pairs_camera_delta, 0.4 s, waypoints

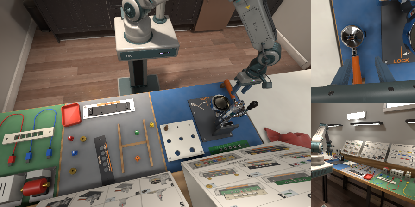R 412 -59 747, -5 57 82, -98 14 -17, 48. Base. Camera 707, 6 -50 -87

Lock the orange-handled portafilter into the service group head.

position x=+18 y=+11 z=+47 rotation rx=+0.0 ry=+0.2 rz=-0.2 | base forward=+0 left=+0 turn_left=+0.0
